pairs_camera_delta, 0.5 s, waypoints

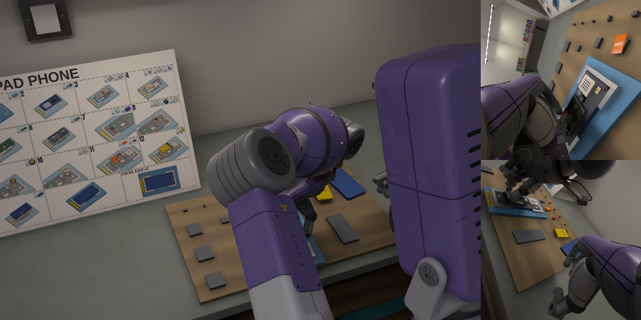R 319 87 1030, 0 78 63, -82 -36 44, 26, tips 16 18 106, 16 76 107, 6 43 74, -10 41 66. L 90 159 956, 8 99 12, 98 -10 15, 2, tips 18 -33 107, 19 -57 109, 6 -43 68, -10 -41 61. Base. Camera 761, 0 -78 -63

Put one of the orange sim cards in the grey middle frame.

R: position x=+0 y=-1 z=+0 rotation rx=+0.0 ry=-0.1 rz=-0.3 grip=-1 thumb thumb_x=+0 thumb_y=+0 thumb_z=+0 index index_x=+0 index_y=+0 index_z=+0 middle middle_x=+0 middle_y=+0 middle_z=+0 ring ring_x=+0 ring_y=-1 ring_z=+1 | L: position x=+0 y=+3 z=+3 grip=-2 thumb thumb_x=+1 thumb_y=-2 thumb_z=-2 index index_x=+1 index_y=+4 index_z=-2 middle middle_x=+0 middle_y=+0 middle_z=+0 ring ring_x=+0 ring_y=+0 ring_z=+0 | base forward=+1 left=+1 turn_left=+0.0
